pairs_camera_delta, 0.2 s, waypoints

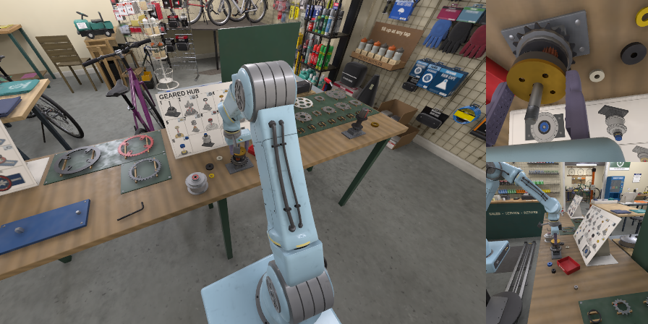R -42 -45 805, -1 71 70, -91 29 -30, 57. Camera 641, 0 -71 -71

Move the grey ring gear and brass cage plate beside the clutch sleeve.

position x=+0 y=-43 z=-43 rotation rx=+0.1 ry=+0.0 rz=-0.2 grip=-9
